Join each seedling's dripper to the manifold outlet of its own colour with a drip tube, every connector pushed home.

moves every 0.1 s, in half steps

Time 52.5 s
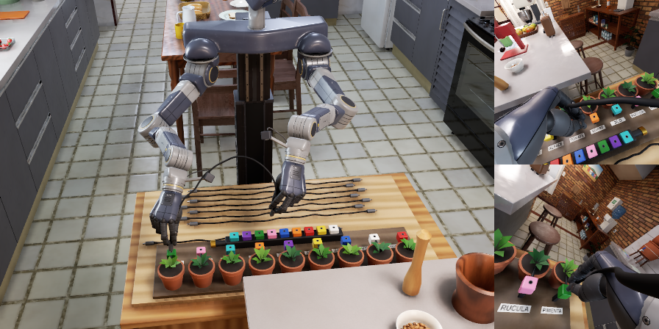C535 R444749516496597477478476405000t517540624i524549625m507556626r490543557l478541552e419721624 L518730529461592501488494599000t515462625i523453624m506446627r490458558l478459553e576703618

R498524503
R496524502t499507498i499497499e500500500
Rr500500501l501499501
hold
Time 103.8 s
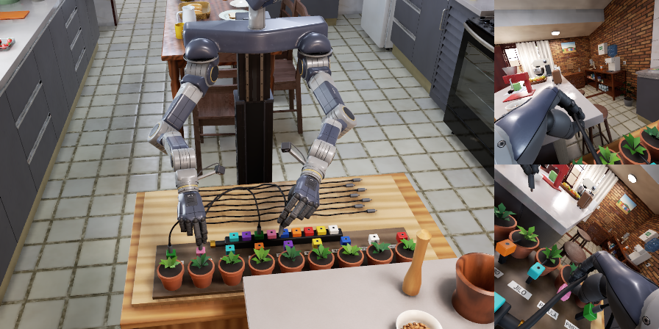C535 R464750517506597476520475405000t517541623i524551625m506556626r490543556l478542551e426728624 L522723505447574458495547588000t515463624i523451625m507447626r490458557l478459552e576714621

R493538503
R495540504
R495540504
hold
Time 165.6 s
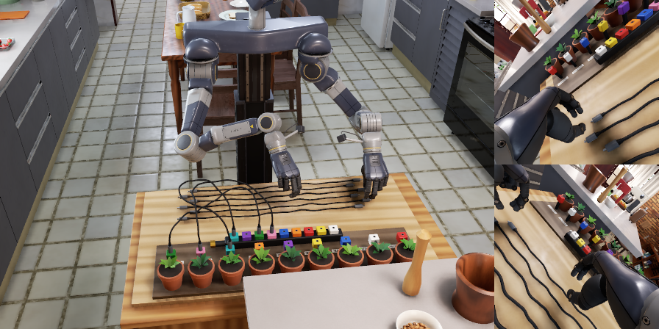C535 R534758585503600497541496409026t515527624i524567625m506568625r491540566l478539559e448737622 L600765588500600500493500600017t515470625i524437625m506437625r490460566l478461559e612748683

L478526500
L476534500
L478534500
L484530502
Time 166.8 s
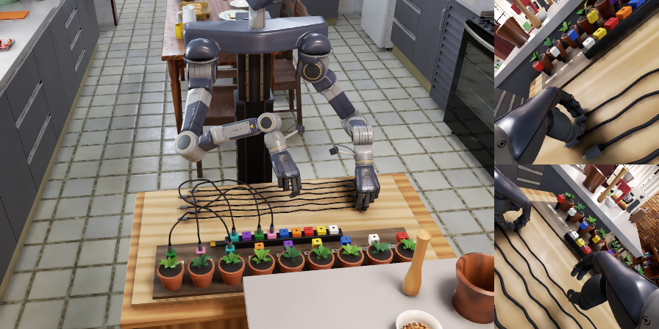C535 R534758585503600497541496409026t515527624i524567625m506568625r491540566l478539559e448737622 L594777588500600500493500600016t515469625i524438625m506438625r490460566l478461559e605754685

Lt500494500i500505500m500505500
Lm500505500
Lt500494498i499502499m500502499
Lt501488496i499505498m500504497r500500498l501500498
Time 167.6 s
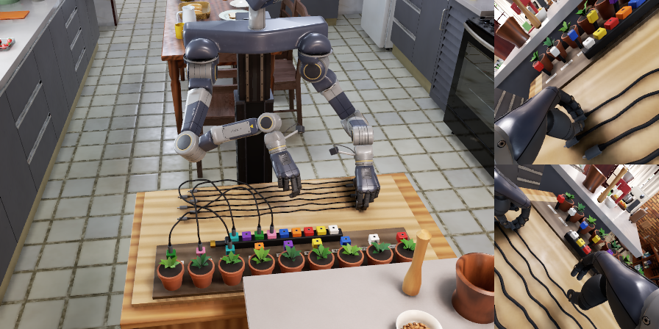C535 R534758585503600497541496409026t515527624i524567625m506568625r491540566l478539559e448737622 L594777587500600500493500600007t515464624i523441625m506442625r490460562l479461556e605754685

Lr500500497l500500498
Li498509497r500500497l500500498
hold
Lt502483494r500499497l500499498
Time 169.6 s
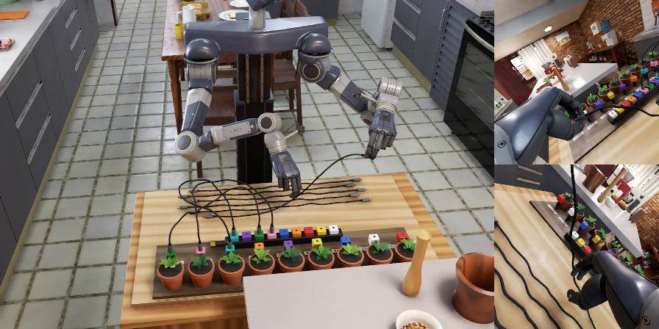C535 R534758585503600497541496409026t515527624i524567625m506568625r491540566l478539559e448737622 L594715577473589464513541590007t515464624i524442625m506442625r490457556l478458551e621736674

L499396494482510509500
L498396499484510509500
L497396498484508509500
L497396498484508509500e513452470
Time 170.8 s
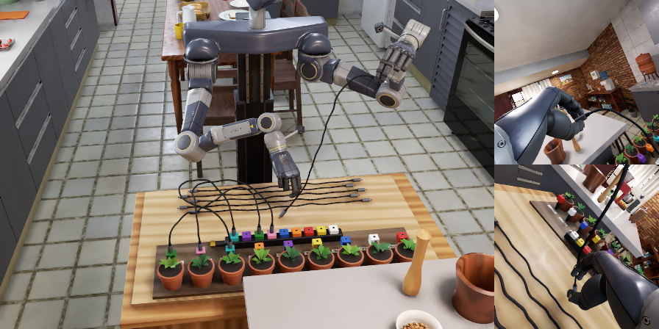C535 R534758585503600497541496409026t515527624i524567625m506568625r491540566l478539559e448737622 L593650573450567445519570569007t515464624i524442625m506442625r490457556l478458551e627703656

L497456501
L497474501499500502500
hold
L496496502
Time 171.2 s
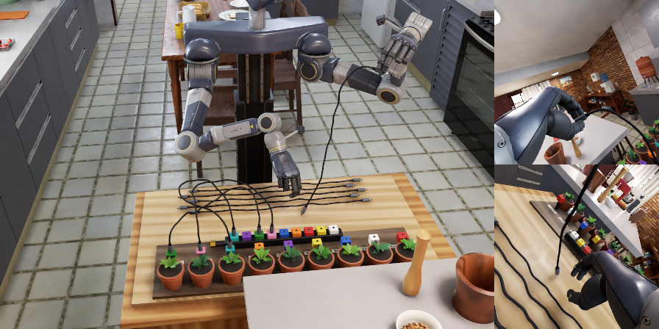C535 R534758585503600497541496409026t515527624i524567625m506568625r491540566l478539559e448737622 L593645573450567445518571568007t515464624i524442625m506442625r490457556l478458551e627699654

hold
hold
hold
hold
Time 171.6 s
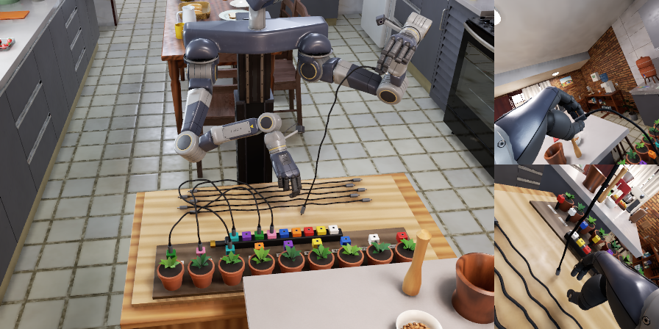C535 R534758585503600497541496409026t515527624i524567625m506568625r491540566l478539559e448737622 L593645573450567445518571568007t515464624i524442625m506442625r490457556l478458551e627699654

hold
hold
L495498504
hold
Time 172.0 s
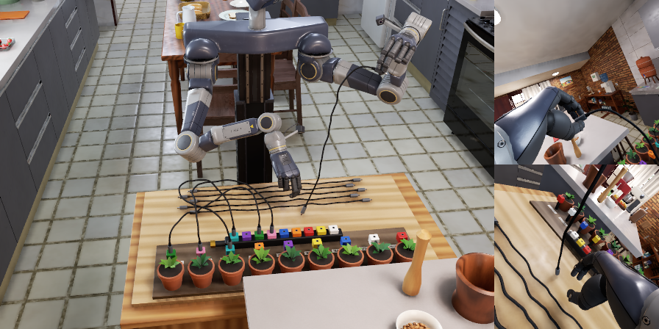C535 R534758585503600497541496409026t515527624i524567625m506568625r491540566l478539559e448737622 L592645573450567445518571568007t515464624i524442625m506442625r490457556l478458551e626699654

Lt502484495i498510496
hold
hold
hold
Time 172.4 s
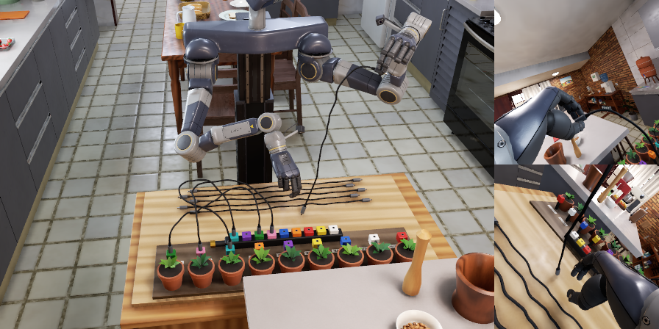C535 R534758585503600497541496409026t515527624i524567625m506568625r491540566l478539559e448737622 L592645573450567445518571568007t515465625i523443625m506442625r490457556l478458551e626699654

hold
hold
hold
hold
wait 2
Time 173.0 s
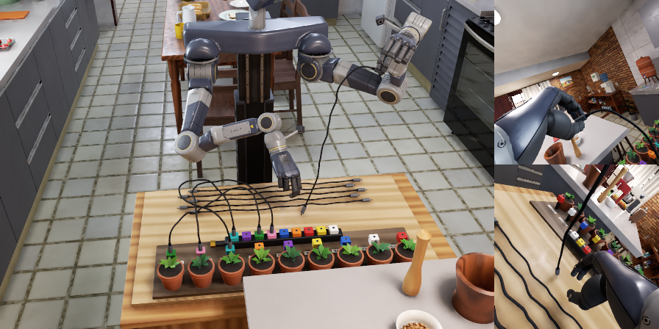C535 R534758585503600497541496409026t515527624i524567625m506568625r491540566l478539559e448737622 L592645573450567445518571568007t515465625i523443625m506442625r490457556l478458551e626699654

R505508496498500499500
R514518490495500497500
R524530482491498496500
R530538477489498495500
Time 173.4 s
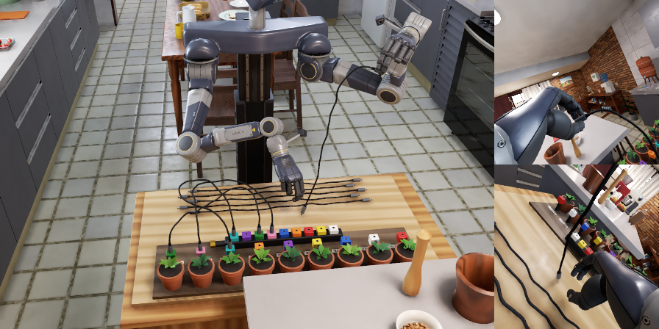C535 R536761583505600495542493409026t515527624i524567625m506568625r491540566l478539559e450739623 L592645573450567445518571568007t515465625i523443625m506442625r490457556l478458551e626699654

R523534480491498496500
R515520488494498498500
R505508496
R500502500498500499500
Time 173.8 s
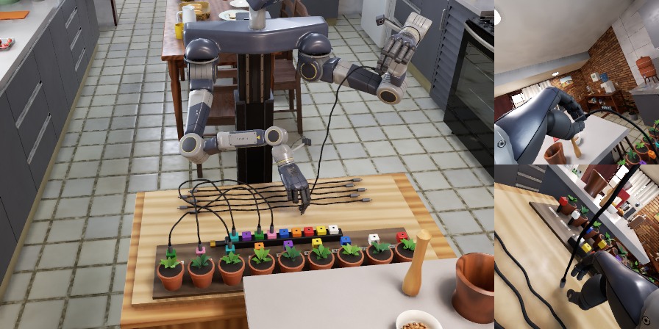C535 R541767578506599489543488411026t515527624i524567625m506568625r491540566l478539559e451740624 L592645573450567445518571568007t515465625i523443625m506442625r490457556l478458551e626699654

hold
hold
R501500506
R507502507499500497500
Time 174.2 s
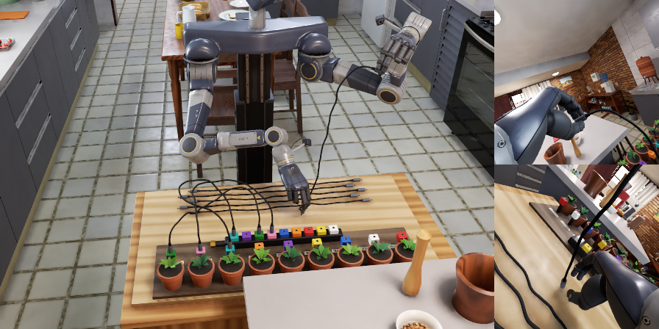C535 R542768579507599489543487411026t515527624i524567625m506568625r491540566l478539559e452740624 L592645573450567445518571568007t515465625i523443625m506442625r490457556l478458551e626699654

R513504509498500496500t500504500i500498500m500498500r500500499
R517506511t500501500r499500500
R518504512498500499500t500503500m500499500
R515502510498500499500t500500501m500499500r500500501e511496495
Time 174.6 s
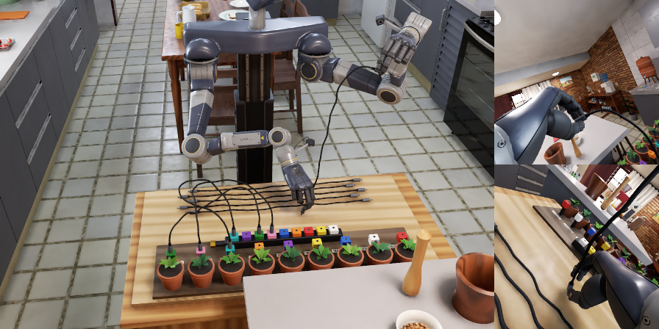C535 R546769581508599488543485411022t515529624i524565625m506566625r490540566l478539559e454741625 L592645573450567445518571568007t515465625i523443625m506442625r490457556l478458551e626699654

R510502507t500503500i500498500r500501500
R505500503t500499500i500499500
Ri500501500 Lt503482494i499508497
Ri500501500r500500501
Rt500504500i500496500m500497500
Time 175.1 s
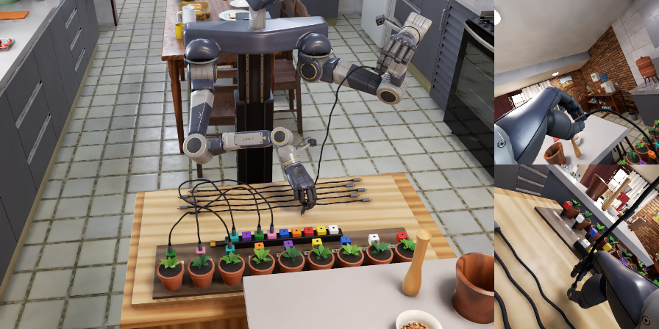C535 R547769581509599487543485411022t515528624i524565625m506565625r490541566l478539559e455741624 L592645573450567445518571568007t515465625i524443625m506442625r490457556l478458551e626699654

Rt500505500m500496500
Rt500505500i500495500m500496500
Rt500505500i500495500m500496500
Rt500504500i500495500m500496500
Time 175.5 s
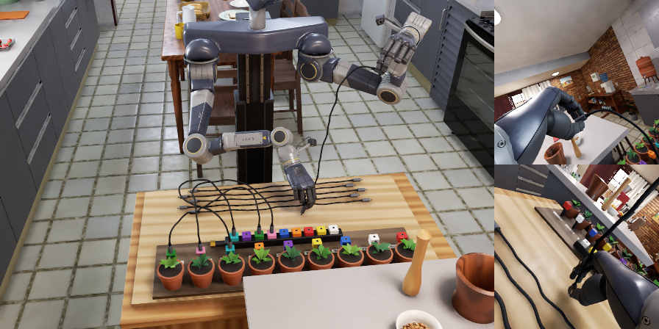C535 R547769581509599487543485411012t515534624i524560625m506561625r490540566l478539559e455741624 L592645573450567445518571568007t515465625i524443625m506442625r490457556l478458551e627699654

Rt500504500i500495500m500496500
Rt500504500i500495500m500496500
Rt500504500i500495500m500496500
Ri500496500m500501500
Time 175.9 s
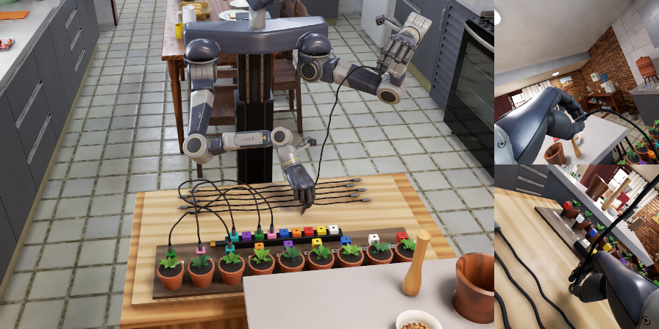C535 R547769581509599487543485411001t516538625i524553626m506556625r490540566l478539559e455741624 L592645573450567445518571568007t515465625i524443625m506442625r490457556l478458551e627699654

Rt500504498i499499499m500499499r500500499
Rt500509497i499496498m500495498r500500497l501500498
hold
Rr500500497l501500497
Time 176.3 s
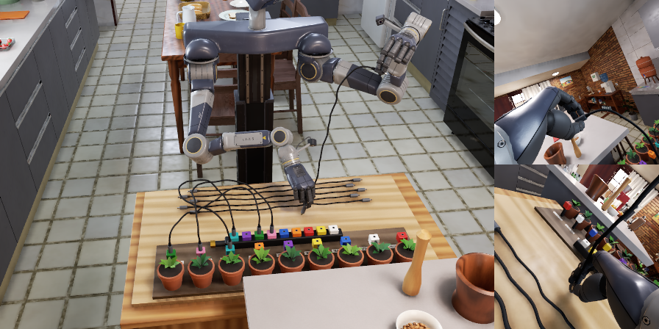C535 R547769581509599487543485411000t516540624i524550625m506557625r490540564l479540558e455741624 L592645573450567445518571568007t515465625i524443625m506442625r490457556l478458551e626699654

Rr500500497
Rr500500497l500500498
Rr500500497l500500498
hold
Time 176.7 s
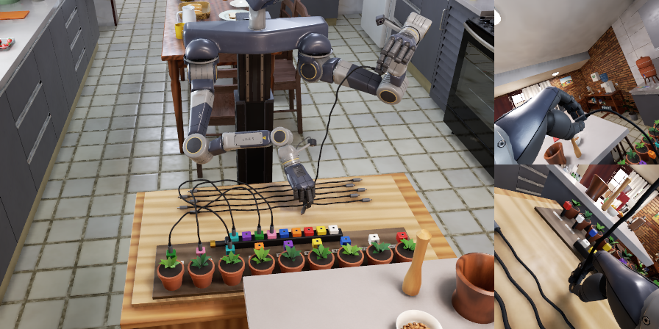C535 R547769581509599487543485411000t516540624i524550625m507557626r490540560l479540554e455741624 L592645573450567445518571568007t515465625i524443625m506442625r490457556l478458551e627699654

Rr500501498l500501498
R498496503 L499502504
R498490503 L505514503503500502500
R494478501498500499500r500501498l500501499 L513530506507500505500
R488460499497500498500 L526556508513500506500
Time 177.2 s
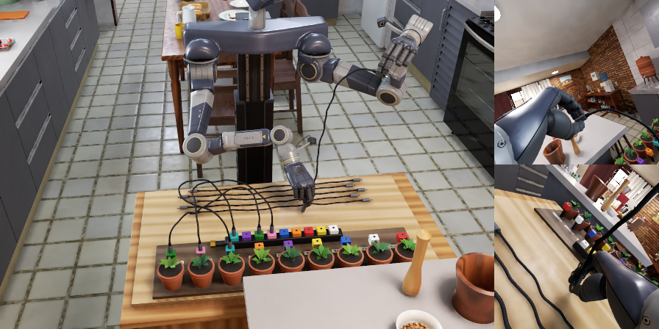C535 R547767581509599487543484411000t516540624i524550625m507557626r490541558l478541553e455740624 L594649574449567447517569570007t515465625i524443625m506442625r490457556l478458551e627701655

R478444497493498495500 L537576510516500508500
R464434492488498492500e465490495 L541586511519500511500e504550529
R452428489485498490500e454492500 L541590514519500511500
R445426489483498489500e448496506 L537592513519500511500
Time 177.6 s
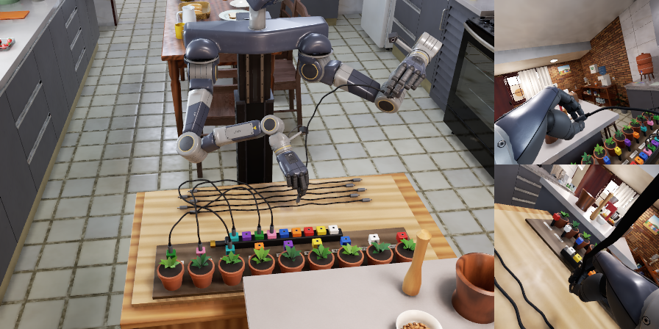C535 R540754579514597479543475413000t516540624i524550625m507557626r490542557l478541552e448738623 L603667576443569456512560579007t515465625i524443625m506442625r490457556l478458551e628712661

R445424489482498488500e451496508 L534594511521500512500
R452422489482498488500e458492505 L525596510522500510500
R462418489483498489500e468488500 L518598510522500510500
R471414490483498489500e477482494 L513600509521500512500
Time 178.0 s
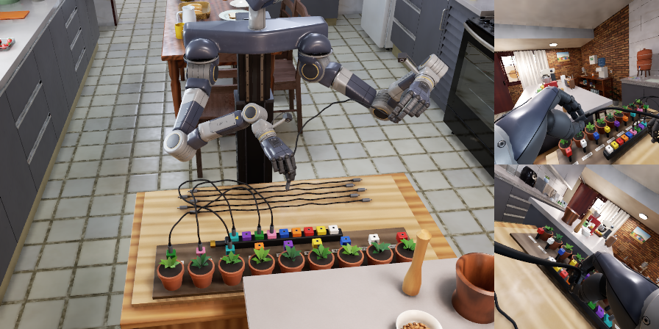C535 R531736576523592467541460418000t516540624i524550625m507557626r490542557l478541552e438737624 L609689578437570467507548588007t515465625i524443625m506442625r490457556l478458551e626723666

R477412491485500487500e482478490 L510602510523500513500
R481410492482500488500e486476488 L502602508524500511500
R486410493482498488500e490474486 L495600507522500510500
R491410492483498489500e498472482 L486600507521500512500
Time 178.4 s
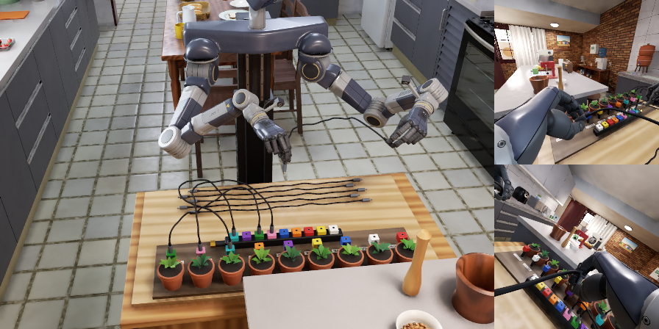C535 R527717573532584456537446424000t516540624i524550625m507557626r490542557l478541552e435732622 L610712580430569478503533594007t515465625i524443625m506442625r490457556l478458551e622733671

R498410492483498489500e505470479 L477598506521500512500
R509412494483498489500e513468477 L472598505522500510500
R516412494482498488500e520466477 L469598506522500510500
R521412495483498486500e523464477 L465596505519500511500
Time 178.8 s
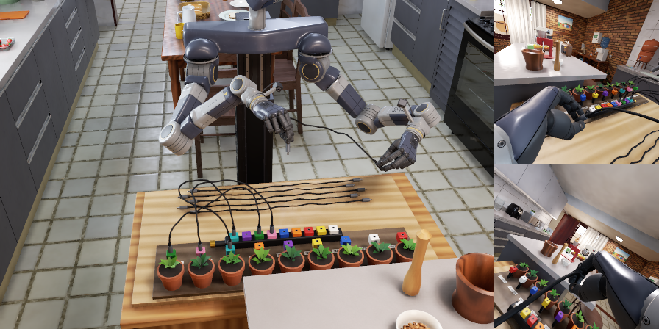C535 R529697571539575446534434432000t516540624i524550625m507557626r490542557l478541552e438724617 L605734581424565489501517599007t515465625i524443625m506442625r490457556l478458551e616742674

R522412496485498487500e526462476 L458592505516500508500
R527414496485498490500e530458477 L446586504513500506500
R534416496487500491500e536452476 L437582503511500505500
R540420498488500492500 L436580502511500505500
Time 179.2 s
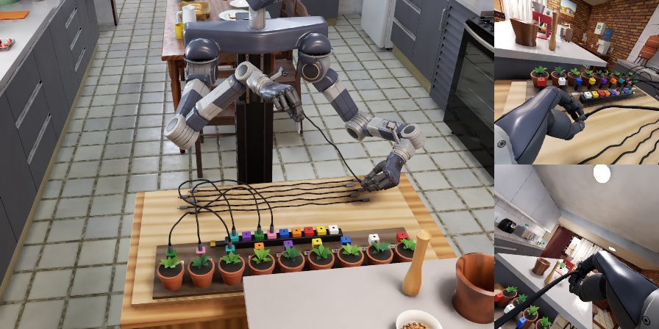C535 R536678569545566440529425440000t516540624i524550625m507557626r490542557l478541552e444715612 L594753582420560496500507600007t515465625i524443625m506442625r490457556l478458551e607751677

R546422497490500493500 L437578503509500504500
R550422498492498494500 L446570504507500505500
R549424499492498494500 L457562502505500503500
R544430499493500495500e546450493 L474548502504500501500
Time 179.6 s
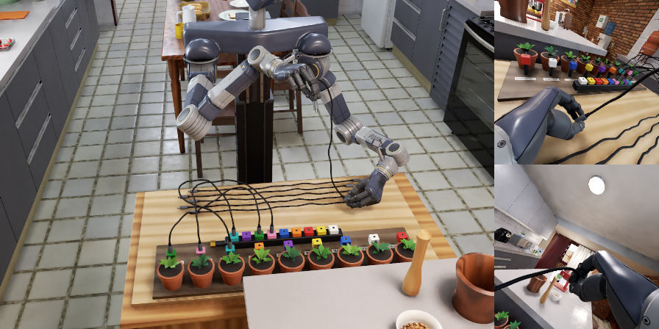C535 R547661568548560436526421445000t516540624i524550625m507557626r490542557l478541552e456703608 L582769582418558500500501600007t515465625i524443625m506442625r490457556l478458551e598758680

R537438499493500495500e541456497 L489532502
R526456501e527472499 L496518502
R513474502497500498500e514486500 L496510502500500500500t502487496i499506498m500505498
R503482502e507492500 Lt501496499i500502499m500502499
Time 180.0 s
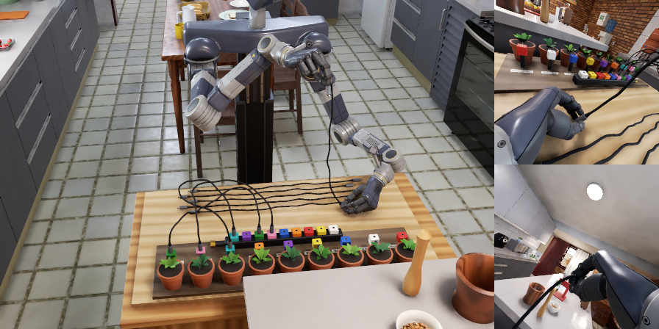C535 R554651567549557434525418448000t516540624i524550625m507557626r490542557l478541552e463696607 L581774582418558500500500600007t515465625i524442625m506442625r490457556l478458551e597758680

R498488503e503492499 Lt500501500i500499500m500499500
R496492502 L502494501499500494500t500502500i500498500m500498500
R496496502 L504490501498502489500t500499500i499500500m500499500
L504484501496504481500t500504500i500495500m500496500r500501502l500501501
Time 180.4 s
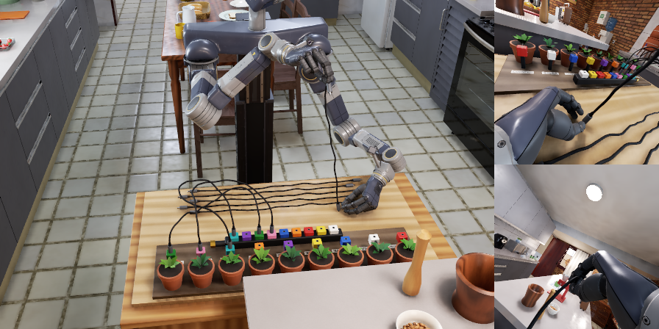C535 R554650567549557434524418448000t516540624i524550625m507557626r490542557l478541552e463694607 L582774582421561500501500600010t515466625i524441625m506441625r490457556l478458551e598759680

L504480501495506472500t500505500i500495500m500495500r500504504l501503503
L504478501494508469500t500507499i500493500m500493500r500501505l500501504e522480496
L504480501495508468500t500503499i500497500m500497500r500501503l500501503
L502486501494508467500t500503500i500497500m500497500r500499504l501501505
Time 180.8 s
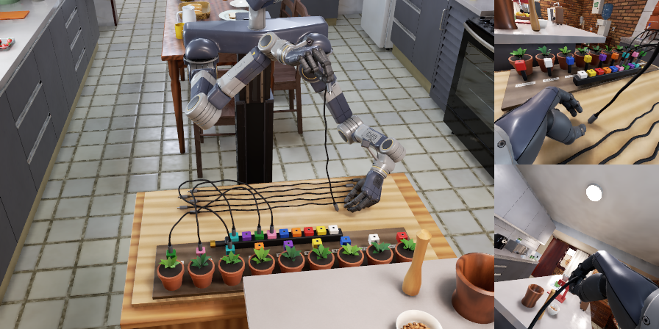C535 R554650567549557434524418448000t516540624i524550625m507557626r490542557l478541552e463694607 L584771582436577502506503600023t515472624i524434625m506434625r490459560l478460555e602755679

L497488501494508467500
L494490501494508467500r500499503l501500504
L493492500494508467500r500500502
L492492502494508467500l500500501
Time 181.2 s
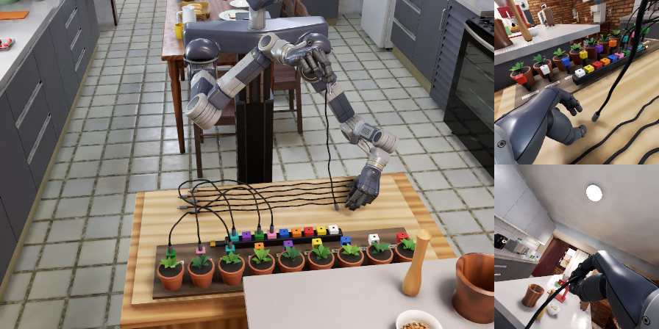C535 R554650567549557434524418448000t516540624i524550625m507557626r490542557l478541552e463694607 L584770582454589501513505599026t515474625i524433625m506433625r490458564l479461559e604754678

L492494502495508468500r500501501
L493494503495508468500
L493494503495508468500r500501501
L493494503494506469500e513490495
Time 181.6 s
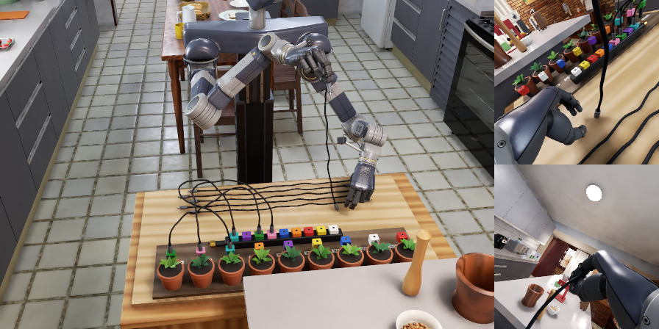C535 R554650567549557434524418448000t516540624i524550625m507557626r490542557l478541552e463694607 L584769582481598499521505598026t515474625i524433625m506433625r490459566l479461560e605753677

L494494501495506472500
L496496502497504479500
L494496501497504486500
L496498502
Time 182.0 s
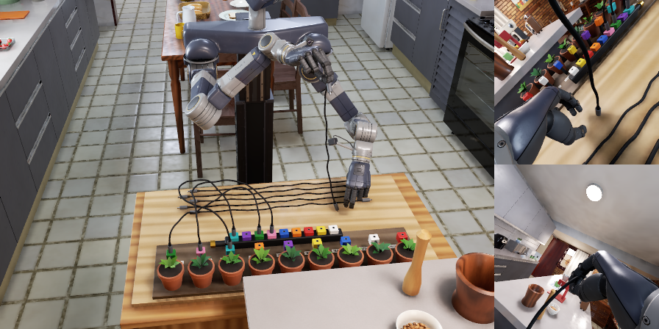C535 R554650567549557434524418448000t516540624i524550625m507557626r490542557l478541552e463694607 L584768581497600497525504597026t515474625i524433625m506433625r490460566l479461560e607751676

hold
hold
L496498502
L491498503497500501500
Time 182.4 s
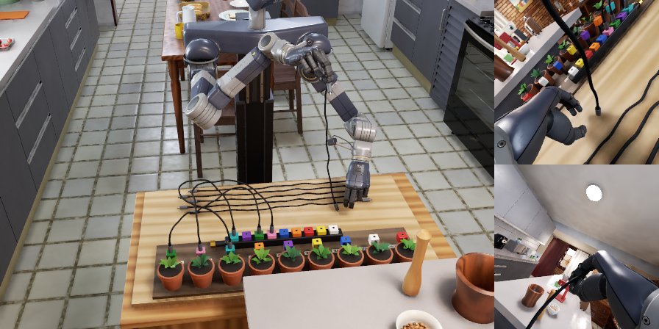C535 R554650567549557434524418448000t516540624i524550625m507557626r490542557l478541552e463694607 L584768581497600497525504597026t515474625i524433625m506433625r490460566l479461560e607751676

L485496504493500503500
L478496507491502503500
L473498508488502504500
L476498508489502502500
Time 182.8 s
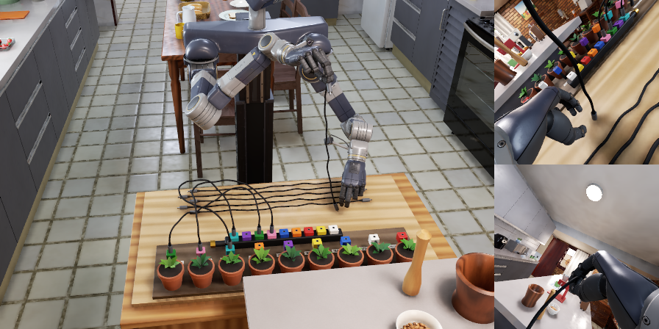C535 R554650567549557434524418448000t516540624i524550625m507557626r490542557l478541552e463694607 L580768582495599490526511596026t515474625i524433625m506433625r490460566l479461560e603755680

L481496506492502502500
hold
hold
hold
hold
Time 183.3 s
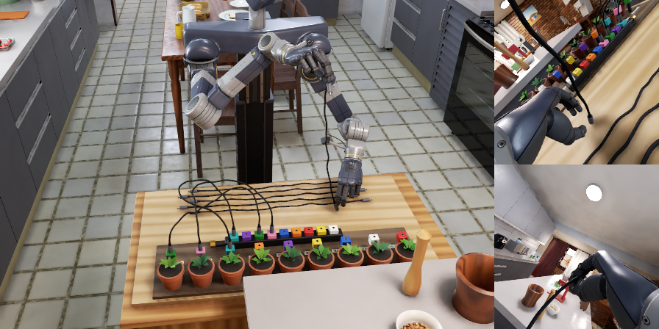C535 R554650567549557434524418448000t516540624i524550625m507557626r490542557l478541552e463694607 L577767582494599486527515595026t515474625i524433625m506433625r490460566l479461560e601756681

L493502503499500502500
L488504504498500503500t500498500i500499500
L481504506498500503500t500499500i500501500m500501500
L478504507495500504500t500499500i500499500m501500500
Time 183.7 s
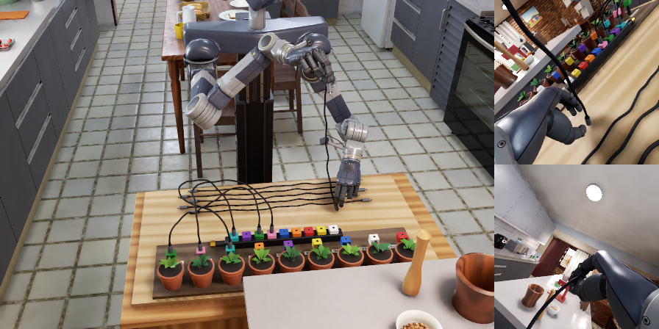C535 R554650567549557434524418448000t516540624i524550625m507557626r490542557l478541552e463694607 L575768583492599485526516595025t515473625i524433625m506433625r490460566l479461560e599758682

L478506507t500495499i500502500m500502499r500500499l500500499
L480504508t500499500m500502500r499500500l501500500
L484500506t500497499i500501500l501500500
L491500503499502502500t500494498i500502499m500503499r500500497l500499498
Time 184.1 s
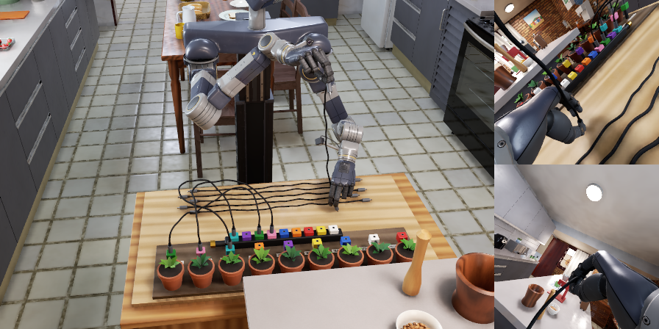C535 R554650567549557434524418448000t516540624i524550625m507557626r490542557l478541552e463694607 L571769584491598484526518595021t515470624i524434625m506435625r490460566l479461559e596760684

L496500502t500501500i500501500m500500501r501500500l500500501
L499498502500500500500m500499501r500500501l500500501
L498498503r500500502
Lt500497501i500504501m500506500
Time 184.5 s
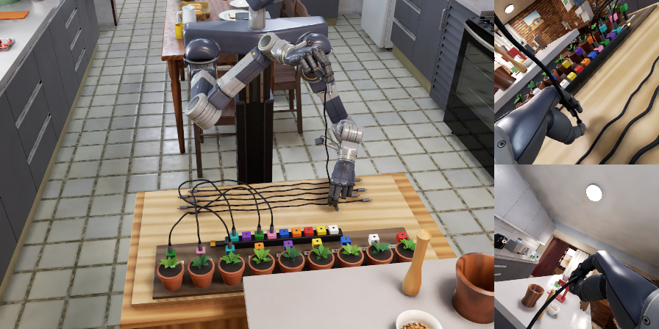C535 R554650567549557434524418448000t516540624i524550625m507557626r490542557l478541552e463694607 L571769584490598483527519595020t515470624i524435625m506435626r490460566l479461560e596760684

Li500504500
Lt500495500i500505500m500506499
Lt500495500i500506500m500506500
Lt500495500m500506500
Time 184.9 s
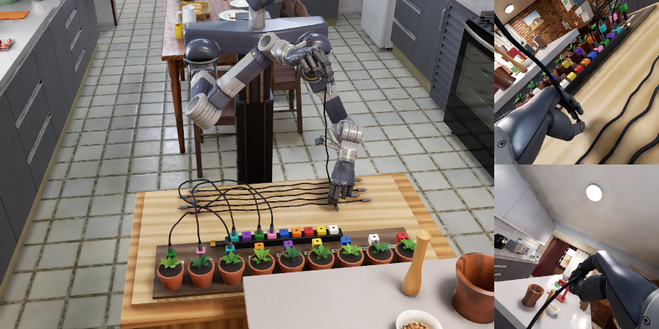C535 R554650567549557434524418448000t516540624i524550625m507557626r490542557l478541552e463694607 L571769584490598484527519595009t515465625i524441626m506442625r490460566l479461560e596760684

Lt500495500i500506500m500505500
Lt500499500i500506500m500501500
Lt500497499i500502499m500502499
Lt500493498i499502499m499505498r500500499l500500499
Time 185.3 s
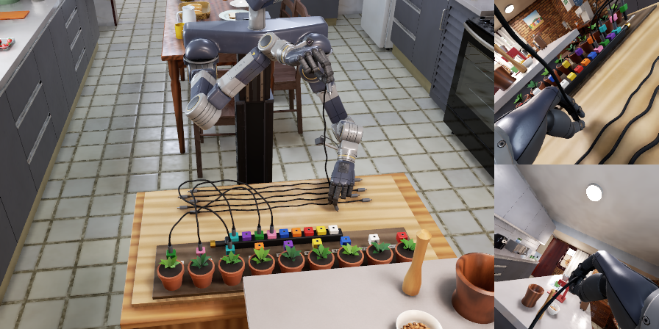C535 R554650567549557434524418448000t516540624i524550625m507557626r490542557l478541552e463694607 L571769584490598483527519595002t516463625i524448626m507445626r490460566l479461560e596760684

Lt500491497i499501498m499506497r500500497l501500497
hold
Lt500494498i500501500m500505498r500500497l501500497
Lt499496499i500500501m500504499r500500497
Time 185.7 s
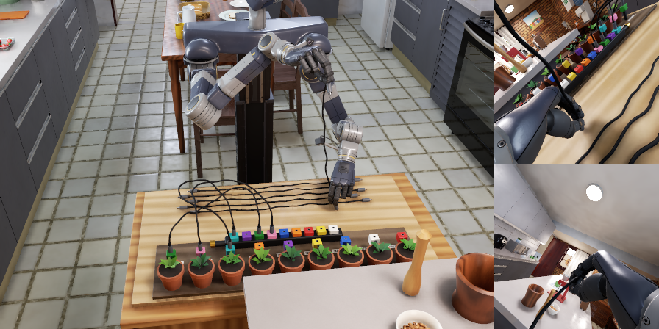C535 R554650567549557434524418448000t516540624i524550625m507557626r490542557l478541552e463694607 L571769584490598484527519595000t516461624i523448624m506445626r490460563l479461557e596760684

Ll500499498
Lm500504498r500499498
hold
hold
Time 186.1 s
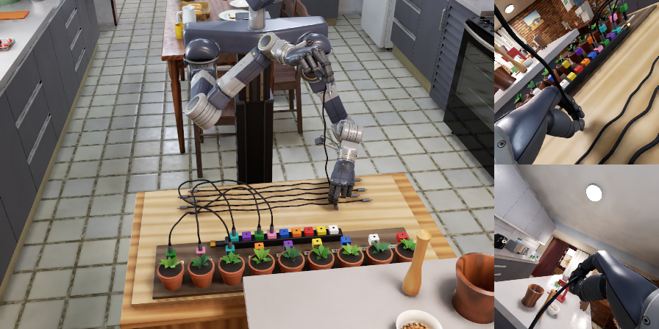C535 R554650567549557434524418448000t516540624i524550625m507557626r490542557l478541552e463694607 L571769584490598483527519595000t516461624i523448625m506446626r490459560l479460555e596760684

hold
hold
L500500500
hold
hold
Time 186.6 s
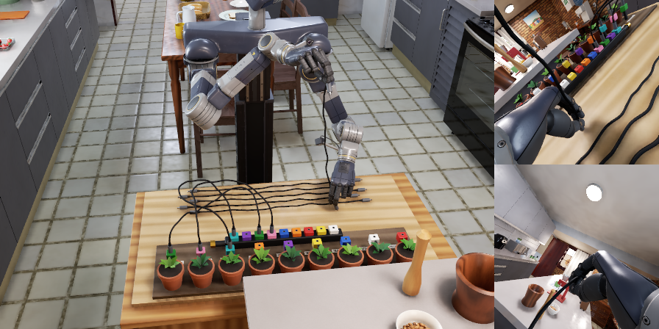C535 R554650567549557434524418448000t516540624i524550625m507557626r490542557l478541552e463694607 L571769584490598483527519595000t516461624i523448625m506446626r490459560l479460555e596760684

hold
R484506502504502501500 L499488502
R467514499511502505500 L499474502
R442526497519504511500 L500456500501498498500
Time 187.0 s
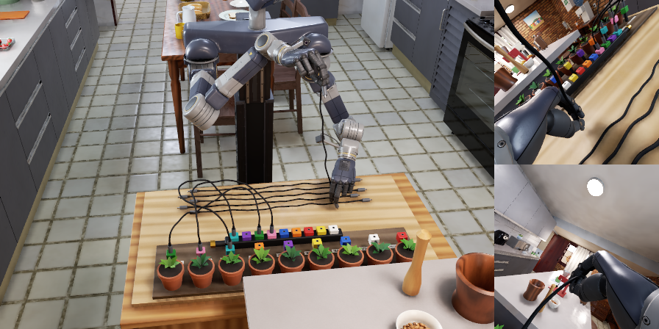C535 R551652567548560436525421445000t516540624i524550625m507557626r490542557l478541552e461695607 L571767584490598484527519595000t516461624i523448625m506445626r490459560l479460555e597759683

R422538498526508515500 L504440498504496498500
R410544497530510516500 L507432493509496497500e554452445
R407546495530508516500 L512430489512494496500e557440435
R407548495532508517500 L515430486513492495500e548438433
